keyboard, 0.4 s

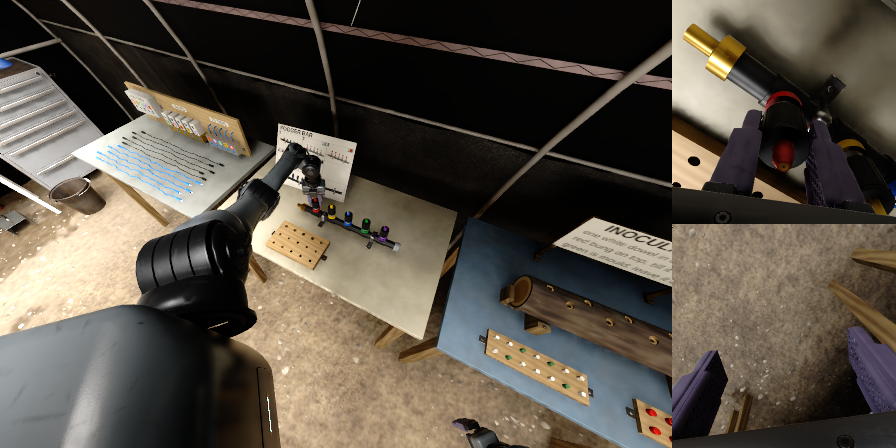R 342 793 -140, 0 100 0, -29 0 96, 94. L -94 788 680, 0 100 1, 100 0 -2, 35. Base. Head 73 55. Camera 1719, 0 82 58, 100 0 0

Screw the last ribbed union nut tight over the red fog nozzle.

L> e22 z13
